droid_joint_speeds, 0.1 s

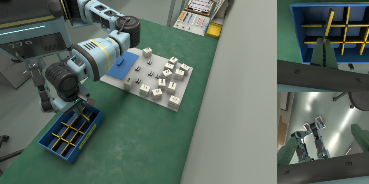R joints 152 75 -76 141 -51 109 -91, 280 -298 257, 0 0 -100, -26 -97 0, 110. L joints 126 27 -91 95 -87 90 94, 531 101 96, 0 0 -100, 43 -90 0, 2. Torso joints 313. Base. Camera 908 152 682, -51 29 -81, 43 90 5

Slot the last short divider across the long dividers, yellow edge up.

[0.00, 0.00, 0.00, 0.00, 0.00, 0.00, 0.00, 0.00, -0.03, 0.03, -0.04, 0.10, -0.11, -0.05, 0.63, 1.00, 0.000, 0.000, 0.000, 0.00]
